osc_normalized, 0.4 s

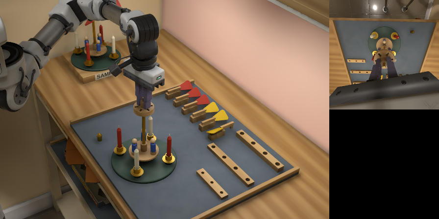R 564 -174 230, -1 -1 -100, -25 97 0, 16. Base. Camera 69 -1061 973, 43 67 -60, 85 -52 2

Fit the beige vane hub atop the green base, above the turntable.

[0.000, 0.000, 0.003, 0.000, 0.000, 0.000, 0.51, 0.000, 0.000, 0.000]
